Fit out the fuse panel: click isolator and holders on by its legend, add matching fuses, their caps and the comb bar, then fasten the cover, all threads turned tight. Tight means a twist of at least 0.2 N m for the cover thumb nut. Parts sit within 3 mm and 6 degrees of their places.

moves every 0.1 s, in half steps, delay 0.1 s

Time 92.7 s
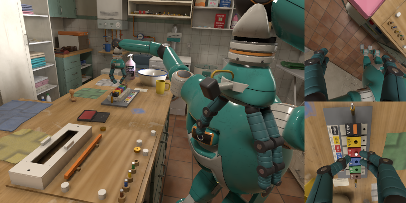C521 R450587564499600500401499516020t500481645i512518647m488518647e522537547 L535547321500600500455500589126t500575645i512426647m488426647e596524295

R506462390500462500500
R506486378498456499500
R505496375498450499500
R504500374498444499500e481508499
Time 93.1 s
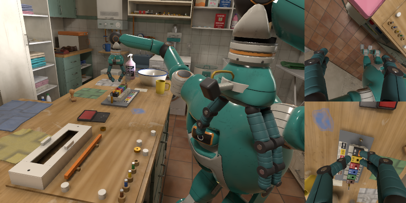C521 R452579540499600500401499487020t500481645i512518647m488518647e525535547 L535547321500600500455500589126t500575645i512426647m488426647e596524295

R505502372498440499500e470510497
R505500372498438499500e460506493
R505500375498436499500e449502488
R506502373498432499500e441504482
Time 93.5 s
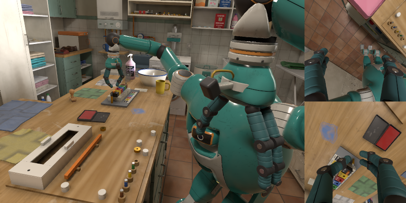C521 R453580513499600500416499446020t500481645i512518647m488518647e519536546 L535547321500600500455500589126t500575645i512426647m488426647e596524295

R506500373498430499500
R510500375498428499500
R512500375498428499500
R515500375500426500500
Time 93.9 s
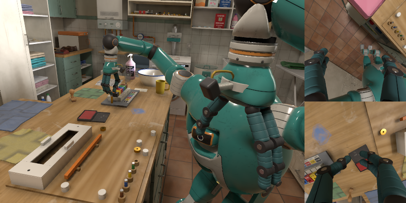C521 R455579486499600500455500411020t500481645i512518647m488518647e505537541 L535547321500600500455500589126t500575645i512426647m488426647e596524295

R520500375500426500500
R524500376498426499500
R527500376498426499500e418498425
R530500378498428499500e424492414
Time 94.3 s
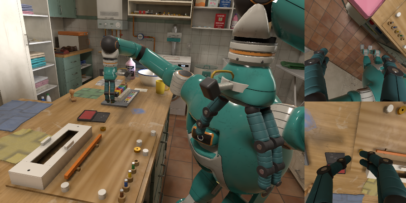C521 R460580459500600500509500400020t500481645i512518647m488518647e487537529 L535547321500600500455500589126t500575645i512426647m488426647e596524295

R534500379500430500500e428492405
R540502381500432500500e434496397
R545502382498434499500
R549500382498436499500
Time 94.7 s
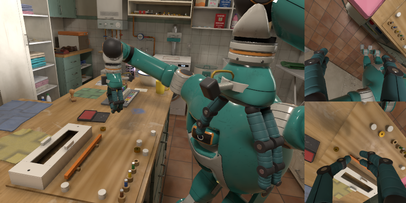C521 R468580433500600501558501418020t500481645i512518647m488518647e471536508 L535547321500600500455500589126t500575645i512426647m488426647e596524295

R554500386498438499500
R557500388500442500500e473496381
R557500388500446500500e485494375
R556512390500452500500e493500381
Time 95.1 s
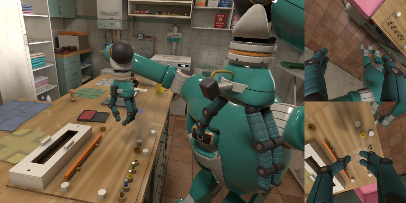C521 R479580409500600501587501452020t500481645i512518647m488518647e463536482 L535548321500600500455500589126t500575645i512426647m488426647e596524295

R551534396497456500500
R543558418497464500500
R527572446498476499500
R515572473498486499500
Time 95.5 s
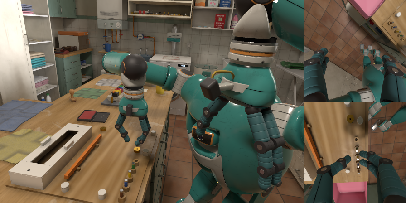C521 R490588389499600501598501480020t500481645i512518647m488518647e462539458 L535547321500600500455500589126t500575645i512426647m488426647e596524295

R504560491
R502540497
R500518500
R500506500
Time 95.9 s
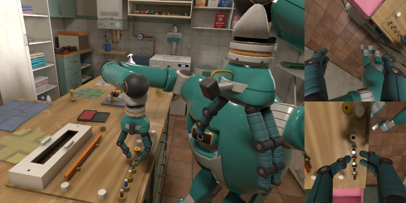C521 R491599387500600500599500484020t500481645i512518647m488518647e461546454 L535547321500600500455500589126t500575645i512426647m488426647e596524295

hold
hold
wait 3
R496514499t500505500i500494499m500495500
R491528498
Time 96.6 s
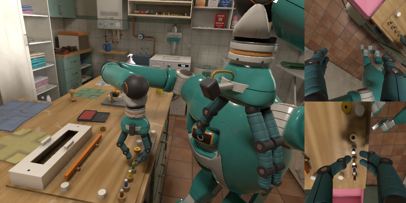C521 R491600387500600500599500484020t500481645i512518647m488518647e461547454 L535547321500600500455500589126t500575645i512426647m488426647e596524295

R493534500t500505500i500494500m500495500
R497528500t500505500i500495500m500495500e499508502
R500522500t500505500i500495500m500495500
R500514500t500505500i500495500m500495500
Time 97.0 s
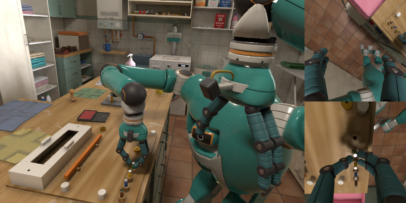C521 R489606387500600500599500484008t500487645i512512647m488512647e461550455 L535547321500600500455500589126t500575645i512426647m488426647e596524295

Rt500499500i500499500m500495500
Rt500499500m500495500
Rt500504498i500496498m500499499
Rt500508497i500494498m500498498
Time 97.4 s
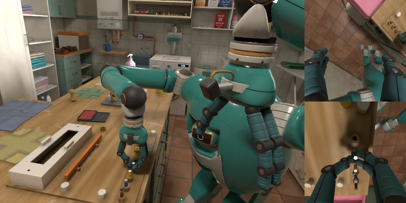C521 R489608387500600500599500484004t500488646i512510647m488507647e461550455 L535548321500600500455500589126t500575645i512426647m488426647e596524295

hold
hold
R500468500
R499432502500502500500
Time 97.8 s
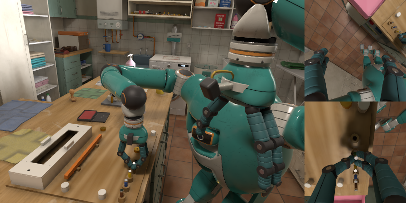C521 R489608387500600500599500484000t500491645i512510647m488505645e461550455 L535547321500600500455500589126t500575645i512426647m488426647e596524295

R495400511500512500500i500493497
R487390528500522500500
R472404559500530500500e504446562 Le500502500
R458432588501538498500e502462596
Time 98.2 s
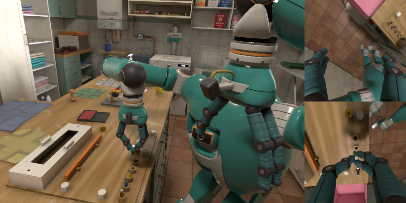C521 R488589389500600500597500476000t500491645i512510647m488505645e462541458 L535547321500600500455500589126t500575645i512426647m488426647e596524295

R451464608501544498500e502482618
R448488615501548498500e508498628
R446500617501552498500e520500629
R444502617501554498500
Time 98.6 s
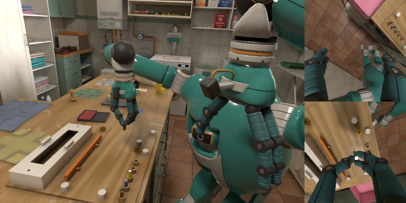C521 R478579411500600499585499447000t500491645i512510647m488505645e462536482 L535547321499600500455499589126t500575645i512426647m488426647e596523295

R447500620501558498500
R450500619501560498500
R456500621500562500500t500503499
R459498624500564500500
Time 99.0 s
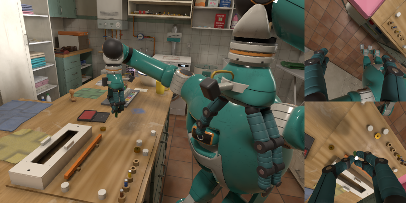C521 R467580436502600499555498416000t500491645i512510647m488505645e471537509 L535547321500600500455499589126t500575645i512426647m488426647e596524295

R465498626501566498500
R469500626501568498500
R474500627500568500500
R476500627500568500500
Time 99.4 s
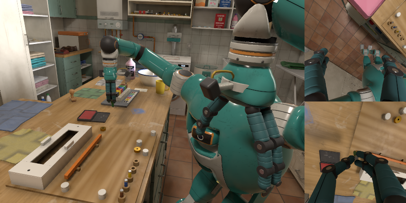C521 R459580463502600498509497400000t500491645i512510647m488505645e488537530 L535547321500600500455499589126t500575645i512426647m488426647e596524295

R482500629500570500500e587498551
R487500629500570500500e582504543
R491500627500568500500
R494500630502566501500
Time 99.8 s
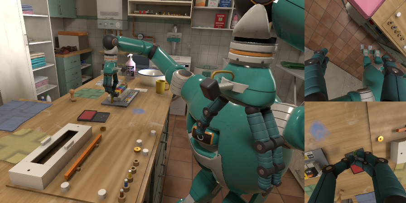C521 R455580490500600496458496409000t500491645i512510647m488505645e507537542 L535548321500600500455499589126t500575645i512426647m488426647e596524295

R497500629502566501500
R500500629500564500500e559498514
R500500629500562500500e549500511
R500500629500560500500e540500507
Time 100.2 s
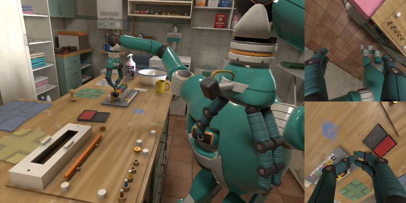C521 R454580518498600496420496440000t500491645i512510647m488505645e522536547 L535547321500600500455499589126t500575645i512426647m488426647e596524295

R502500628502558501500e529496504
R502500628502554501500e519496501
R502498628502550501500e506496499
R501502627502548501500e491498498
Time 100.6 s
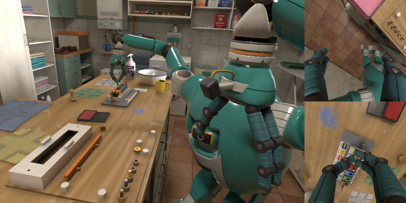C521 R454579546496600496402496479000t500491645i512510647m488505645e528536548 L535547321500600500455499589126t500575645i512426647m488426647e596523295

R499506626502542501500e480502497
R499510623502536501500
R500524604502528501500
R500538582502518501500
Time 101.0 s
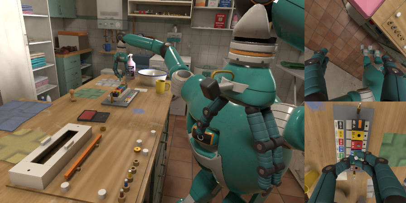C521 R454581573495600497401495511000t500491645i512510647m488505645e524536547 L535548321500600500455500589126t500575645i512426647m488426647e596524295

R499546549502508501500
R496544522
R497528508
R499512502
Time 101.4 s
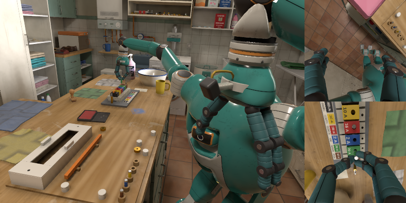C521 R454589586494600498402495520000t500491645i512510647m488505645e520538547 L535547321500600500455500589126t500575645i512426647m488426647e596524295

hold
hold
hold
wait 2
R500504500503500502500
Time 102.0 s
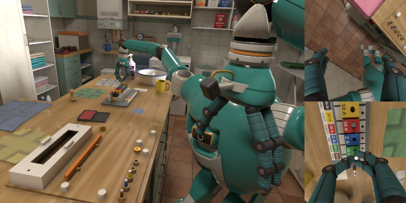C521 R454591586494600498402495520000t500491645i512510647m488505645e520538547 L535547321500600500455500589126t500575645i512426647m488426647e596524295

R501508498506500505500
R501508498506500505500
R498506499
R500506500
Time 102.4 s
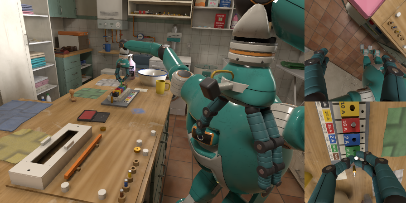C521 R454592586492600502402492519000t500491645i512510647m488505645e523538548 L535547321500600500455500589126t500575645i512426647m488426647e596524295

R498506499
R500506500
hold
R500502500
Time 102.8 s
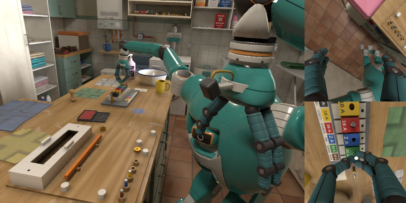C521 R454594586491600502402491519000t500491645i512510647m488505645e523538548 L535547321500600500455500589126t500575645i512426647m488426647e596524295

hold
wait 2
R500510500
R500520500
R500522500
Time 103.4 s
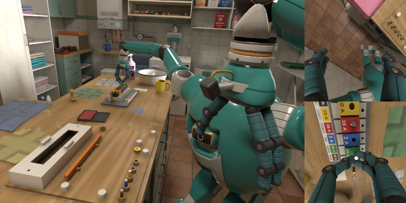C521 R454595586491600502402491519000t500491645i512510647m488505645e523539548 L535547321500600500455500589126t500575645i512426647m488426647e596524295

R500516500
R500510500
R500506500
hold
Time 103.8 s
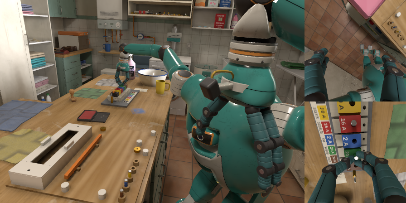C521 R454598586492600502402491520000t500491645i512510647m488505645e524539548 L535547321500600500455500589126t500575645i512426647m488426647e596524295

hold
hold
Rt500502499i500496498
Rt500499500i500499500
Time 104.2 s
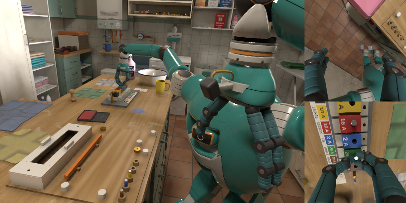C521 R454599585491600502402491519000t500491645i512510647m488505645e524539548 L535547321500600500455500589126t500575645i512426647m488426647e596524295

Rt500498500i500502500m500502500
Rt500497500i500503500m500503500
Rt500496500i500504500m500505500
Rt500492500i500507500m500509501
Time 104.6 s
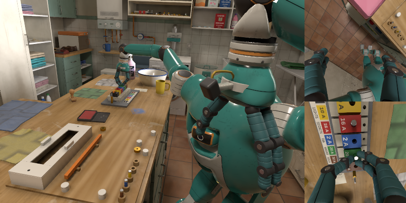C521 R454599585491600502402491519004t500488645i512512647m488507645e524539548 L535547321500600500455500589126t500575645i512426647m488426647e596524295

Rm500509501
Rt500494500i500503499m500508501
R500500500t500495500
hold
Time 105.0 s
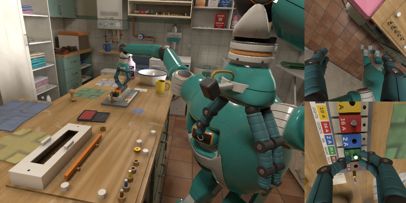C521 R454599585491600502402491519019t500481645i512518647m488516646e524539548 L535547321500600500455500589126t500575645i512426647m488426647e596524295

Rm500501501
Rt500499501
R500498500
R500496500t500500501
R500478497t500501500
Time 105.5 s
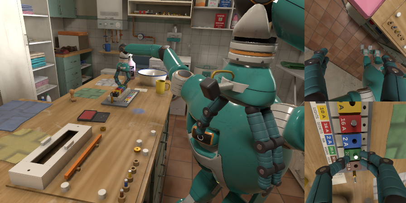C521 R454598585492600502402491519022t500479646i512518646m488518647e524539548 L535547321500600500455500589126t500575645i512426647m488426647e596524295

R500450493t500502500
R501428471500494500500
R500418436500484497500
R501434401500474497500
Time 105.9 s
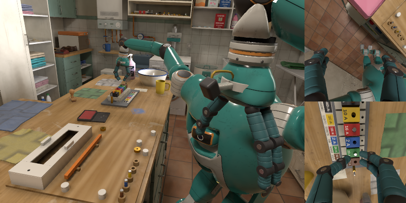C521 R454587581491600502402491516020t500480646i512518646m488518647e525537548 L535547321500600500455500589126t500575645i512426647m488426647e596524295

R502464382498466499500e532496504
R502488372498458499500
R500498368498454499500
R499500366500450497500
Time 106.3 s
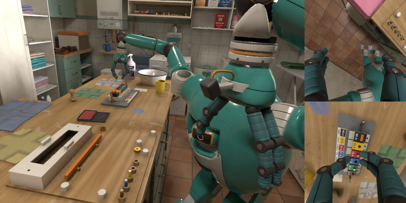C521 R454579556492600500401492489020t500481646i512518646m488518647e531535548 L535547321500600500455500589126t500575645i512426647m488426647e596524295

R499502366500446497500
R499502366498442499500e474510501
R499502366497440498500e463512500
R499500366498438496500e450506493
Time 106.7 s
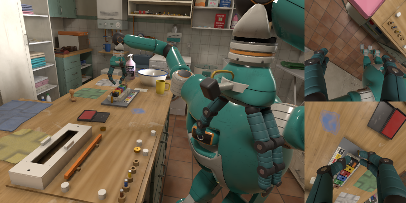C521 R455579531494600498410494456020t500481646i512518646m488518647e529535548 L535547321500600500455500589126t500575645i512426647m488426647e596524295

R501500367500436497500e439504488
R502500365500434497500
R502500365498432499500
R506502368500432500500
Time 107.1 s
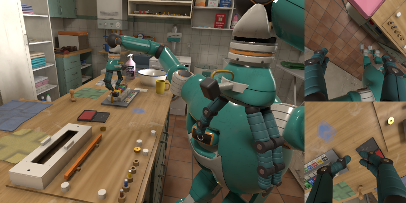C521 R455579498497600496446496416020t500481646i512518646m488518647e516536545 L535547321500600500455500589126t500575645i512426647m488426647e596524295

R508500367500432500500
R513500368501430498500
R515500367501430498500
R520500368501432498500
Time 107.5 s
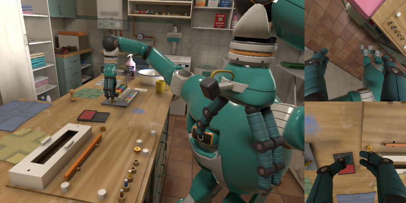C521 R457579470499600497494497400020t500481646i512518646m488518647e496537536 L535547321500600500455500589126t500575645i512426647m488426647e596524295

R524500369500434500500e408502412
R529500370500434500500e418494402
R533500370500434500500
R538502371500436500500
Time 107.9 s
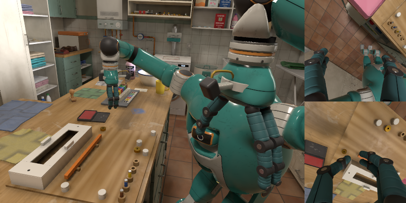C521 R463579442501600499543498410020t500481646i512518646m488518647e476537517 L535547321500600500455500589126t500575645i512426647m488426647e596524295

R541502374500440500500
R544500376500442500500e457498376
R548500377499444502500e472492370
R551500376499448502500
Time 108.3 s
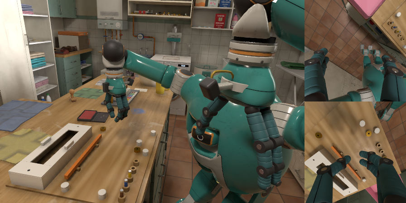C521 R472579415501600500578499438020t500481646i512518646m488518647e464537490 L535547321500600500455500589126t500575645i512426647m488426647e596524295

R553502377499452502500
R550512381499456502500
R547530386499460502500
R539554407500466500500e513524405
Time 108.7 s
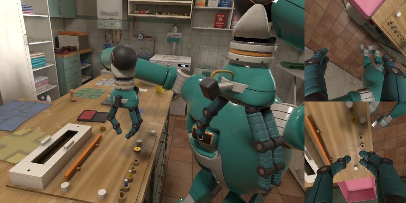C521 R483581389500600500595500468020t500481646i512518646m488518647e462537461 L535547321500600500455500589126t500575645i512426647m488426647e596524295

R526572437500476500500e508534439
R514574468497488500500e500534473
R504562488497496500500e496530492
R501544498
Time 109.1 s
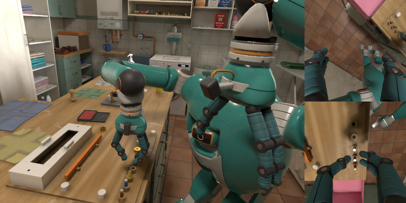C521 R488595377500600500599500483020t500481646i512518646m488518647e464543446 L535547321500600500455500589126t500575645i512426647m488426647e596523295

R500520500
hold
hold
hold
hold
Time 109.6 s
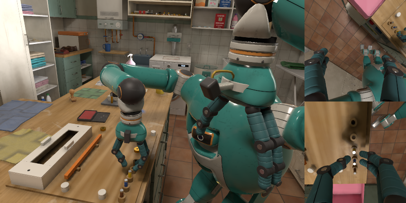C521 R488599377500600500599500483020t500481646i512518646m488518647e463547446 L535547321500600500455500589126t500575645i512426647m488426647e596524295

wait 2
R496516499t500506500i500496501m500494500
R493530500
R496534499t500506500i500495500m500494500
R500528500t500506500i500494500m500494500
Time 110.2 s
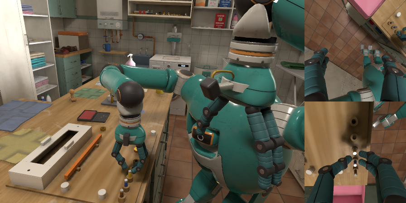C521 R487603377500600500599500483013t500485646i512516647m488514647e463549446 L535547321500600500455500589126t500575645i512426647m488426647e596524295

R500520500t500506500i500494500m500494500
R500512500t500506500i500494500m500494500
R500508500t500502499i500498499m500498499
Rt500504497i500495497m500498498
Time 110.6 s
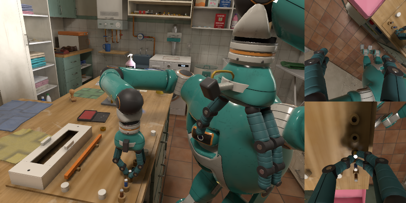C521 R487607377500600500599500483002t500490646i512511648m488508647e463551446 L535547321500600500455500589126t500575645i512426647m488426647e596524295

Rt500505497m500498498
Rt500506498i500493498m500497499
hold
Ri500493498
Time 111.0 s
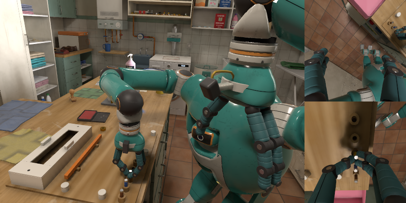C521 R487608377500600500599500483000t500492645i512511647m488505645e463552446 L535547321500600500455500589126t500575645i512426647m488426647e596524295

R500494500
R500468500
R499436502
R495404511500510500500
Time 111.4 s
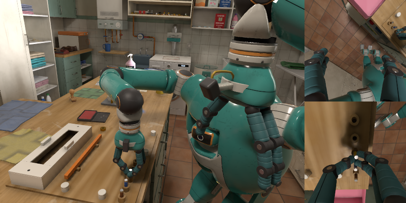C521 R487605377500600500599500483000t500492646i512511648m488504645e463550446 L535547321500600500455500589126t500575645i512426647m488426647e596524295

R491390526500522500500e505436526
R479404556500534500500e497444555
R466432587501542498500e492460588
R457464610501548498500
